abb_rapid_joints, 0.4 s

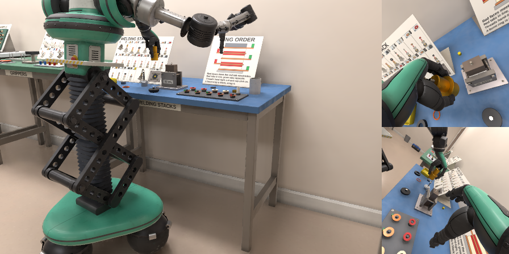R joints 42 61 -19 81 125 -95 -77, 463 -310 981, 0 43 -91, 0 91 43, 96, tips 15 -12 123, 21 106 124, 4 106 125, -13 107 122, -28 104 102. L joints 78 25 -80 124 40 -112 105, 405 11 927, -1 -2 -100, -95 -32 2, 31, tips 15 -22 124, 24 -69 126, 7 -68 125, -11 -42 56, -22 -42 51. Torso joints 240. Base. Camera -792 -1146 1049, 76 58 -30, 61 -79 -1
T_ROB_R: MoveAbsJ [41.9,60.7,-19.3,81.5,125.4,-94.9,-77.3], vmax, fine, tool0;
T_ROB_R: g_MoveTo 96.0;
T_ROB_R: Set_thumb [15.0,-12.1,123.1];
T_ROB_R: Set_index [21.1,105.7,124.2];
T_ROB_R: Set_middle [4.0,106.3,125.3];
T_ROB_R: Set_ring [-12.5,106.7,121.6];
T_ROB_R: Set_little [-28.1,104.4,102.2];
T_ROB_L: MoveAbsJ [78.0,25.4,-80.4,124.3,40.4,-112.3,104.6], vmax, fine, tool0;
T_ROB_L: g_MoveTo 31.2;
T_ROB_L: Set_thumb [15.4,-22.0,124.2];
T_ROB_L: Set_index [24.0,-68.6,125.6];
T_ROB_L: Set_middle [6.6,-68.0,125.3];
T_ROB_L: Set_ring [-10.5,-42.5,55.8];
T_ROB_L: Set_little [-22.1,-42.1,50.9];
Set_torso [240.3];
Set_base [0.0,0.0,0.0];

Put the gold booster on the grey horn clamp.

T_ROB_R: MoveAbsJ [42.0,60.8,-19.1,81.6,125.6,-95.0,-77.1], vmax, fine, tool0;
T_ROB_R: Set_thumb [14.9,-12.0,123.1];
T_ROB_R: Set_index [21.1,105.6,124.2];
T_ROB_R: Set_middle [3.9,106.3,125.3];
T_ROB_R: Set_ring [-12.6,106.7,121.6];
T_ROB_L: MoveAbsJ [97.3,5.1,-94.0,92.5,67.8,-115.9,141.0], vmax, fine, tool0;
T_ROB_L: g_MoveTo 16.8;
T_ROB_L: Set_thumb [16.3,-38.2,120.6];
T_ROB_L: Set_index [22.6,-58.5,123.6];
T_ROB_L: Set_middle [6.2,-58.7,122.1];
T_ROB_L: Set_ring [-10.7,-42.7,55.6];
T_ROB_L: Set_little [-21.7,-42.1,50.8];
Set_torso [238.5];
Set_base [-0.1,0.0,0.0];
